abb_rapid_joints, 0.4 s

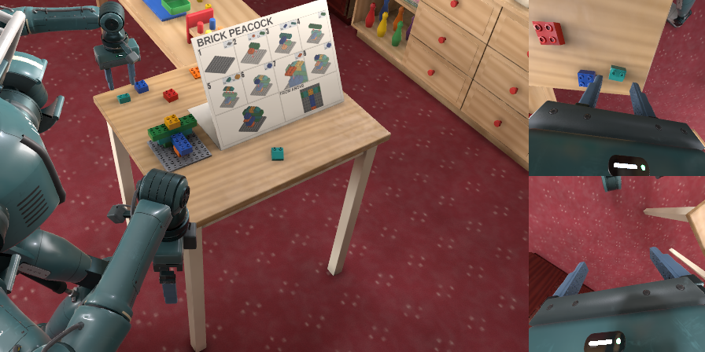R joints 109 46 -88 115 -71 98 -109, 382 -167 213, 0 0 -100, 0 100 0, 110. L joints 99 123 -100 116 85 -91 108, 195 551 63, -1 0 -100, -91 -40 1, 49. Torso joints 242. Base. Camera 462 -736 1077, 8 67 -74, 100 -6 6
T_ROB_R: MoveAbsJ [108.8,46.5,-88.1,115.5,-71.5,98.2,-109.3], vmax, fine, tool0;
T_ROB_R: g_MoveTo 110.0;
T_ROB_L: MoveAbsJ [98.9,122.8,-99.5,116.4,84.8,-90.9,107.8], vmax, fine, tool0;
T_ROB_L: g_MoveTo 49.5;
Set_torso [242.4];
Set_base [0.0,0.0,0.0];

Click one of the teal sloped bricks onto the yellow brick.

T_ROB_L: MoveAbsJ [97.7,122.5,-105.3,115.4,82.5,-84.4,107.6], vmax, fine, tool0;
Set_base [0.2,0.0,0.0];
